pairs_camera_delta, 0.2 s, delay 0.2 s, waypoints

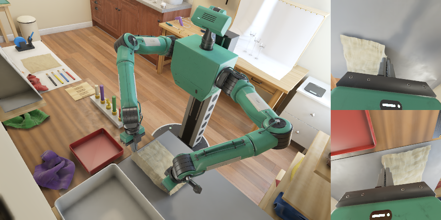R -152 191 999, -1 80 60, 71 -42 57, 2. L 14 332 882, -25 62 74, -70 41 -58, 2. Base. Camera 1727, 14 -73 -67

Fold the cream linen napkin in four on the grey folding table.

R: position x=+31 y=-20 z=+27 rotation rx=-5.1 ry=-3.6 rz=+3.4 grip=-2 | L: position x=+32 y=-18 z=+26 rotation rx=-4.2 ry=-3.5 rz=+3.0 grip=-2 | base forward=+0 left=+0 turn_left=+0.0
